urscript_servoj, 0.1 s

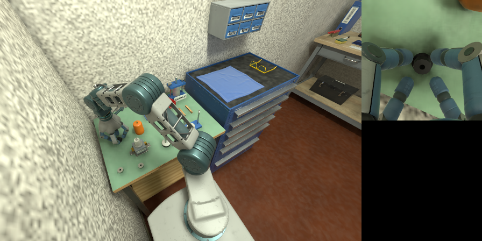R joints 17 -53 37 85 0 58 -136, 580 219 882, 0 0 -100, -99 14 0, 40, tips 0 -29 157, 30 0 158, 0 30 157, -30 0 158. Torso joints 562. Base. Camera 10 127 1533, 59 -31 -74, -46 -89 0
servoj([0.2894, -0.9214, 0.6411, 1.4805, -0.0049, 1.0199, -2.3685])
rq_move(191)
set_thumb([0.000, -0.029, 0.157])
set_index([0.030, 0.000, 0.158])
set_middle([0.000, 0.030, 0.157])
set_ring([-0.030, 0.000, 0.158])
set_torso([0.562])
set_base([0.000, 0.000, 0.0000])

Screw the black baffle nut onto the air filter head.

servoj([0.2920, -0.9248, 0.6619, 1.4913, -0.0044, 0.9866, -2.3682])
rq_move(190)
set_ring([-0.030, 0.000, 0.157])
